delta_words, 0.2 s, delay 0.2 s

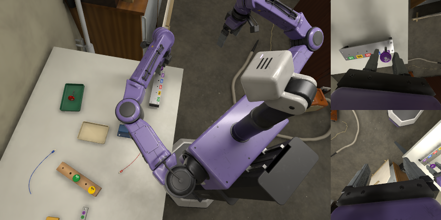R 331 680 637, 0 100 0, -75 0 -66, 94. L 35 845 575, -1 100 0, 51 0 86, 40. Base. Camera 949, 7 92 38, 100 -7 0

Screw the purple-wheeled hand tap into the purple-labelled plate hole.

R right 0 L up 1 near 1 ccw 61 B500500500
